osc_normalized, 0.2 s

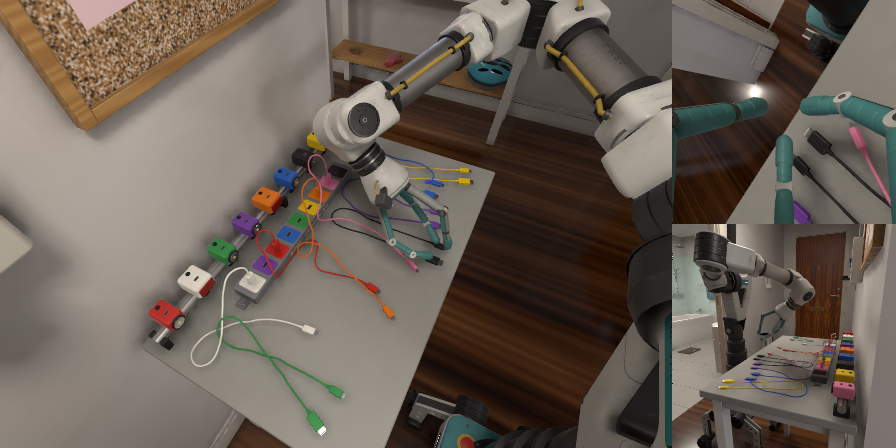R 319 -231 98, -69 1 -72, 72 -1 -69, 31, tips 0 -22 200, 19 11 199, -18 11 199. Base. Camera 277 201 681, 32 -53 -79, -88 -47 -4

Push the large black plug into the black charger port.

[-0.033, -0.007, -0.094, 0.003, 0.044, 0.003, 0.65, 0.000, 0.000, 0.000, 0.000, 0.000, 0.000, 0.000, 0.000, 0.000, 0.000, 0.000, 0.000]
